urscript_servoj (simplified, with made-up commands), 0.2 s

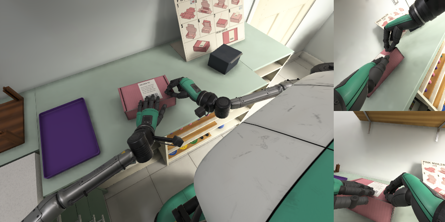R joints 82 64 -97 135 160 53 -55, 508 -74 975, 59 50 -63, 77 -13 62, 0, tips 15 45 123, 24 51 125, 6 53 125, -10 41 61, -21 40 56. L joints 89 56 -96 136 24 -54 70, 444 31 917, 28 -17 -95, -81 49 -33, 30, tips 55 -104 74, 27 -144 97, 4 -154 101, -17 -145 97, -40 -123 85. Torso joints 226. Base. Camera 144 133 1464, 49 -26 -83, -50 -86 -3
right: servoj([1.4251, 1.1212, -1.6973, 2.3577, 2.8007, 0.9328, -0.9554])
right: rq_move(255)
right: set_thumb([0.015, 0.045, 0.123])
right: set_index([0.024, 0.051, 0.125])
right: set_middle([0.006, 0.053, 0.125])
right: set_ring([-0.010, 0.041, 0.061])
right: set_little([-0.021, 0.040, 0.056])
left: servoj([1.5447, 0.9717, -1.6760, 2.3754, 0.4229, -0.9451, 1.2237])
left: rq_move(175)
left: set_thumb([0.055, -0.104, 0.074])
left: set_index([0.027, -0.144, 0.097])
left: set_middle([0.004, -0.154, 0.101])
left: set_ring([-0.017, -0.145, 0.097])
left: set_little([-0.040, -0.123, 0.085])
set_torso([0.226])
set_base([0.000, 0.000, 0.0000])

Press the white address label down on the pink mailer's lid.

right: servoj([1.4219, 1.1194, -1.7001, 2.3507, 2.8024, 0.9307, -0.9531])
right: set_thumb([0.016, 0.050, 0.122])
right: set_index([0.023, 0.047, 0.124])
right: set_middle([0.006, 0.048, 0.123])
left: servoj([1.5470, 0.9686, -1.6766, 2.3702, 0.4316, -0.9444, 1.2190])
left: rq_move(179)
left: set_middle([0.004, -0.152, 0.104])
left: set_ring([-0.018, -0.144, 0.098])
left: set_little([-0.040, -0.123, 0.084])
set_base([0.000, 0.000, -0.0002])
